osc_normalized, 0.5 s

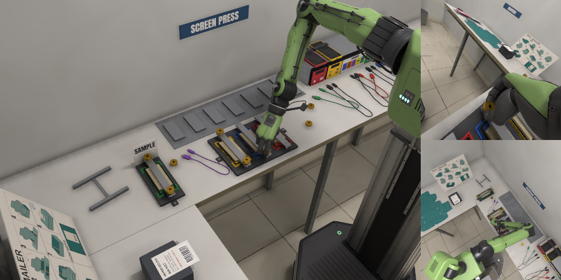R 280 -352 51, 3 0 -100, 90 43 3, 18, tips 14 31 124, 23 64 125, 4 63 125, -10 41 61. Base. Camera 994 440 1128, -37 -61 -70, -86 52 -1

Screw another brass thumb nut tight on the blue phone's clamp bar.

[0.000, 0.010, -0.003, 0.021, 0.034, -0.493, 0.95, 0.000, 0.000, 0.000, 0.000, 0.000, 0.000, 0.000, 0.000, 0.000, 0.000, 0.007, -0.020, 0.000, 0.000, 0.000]
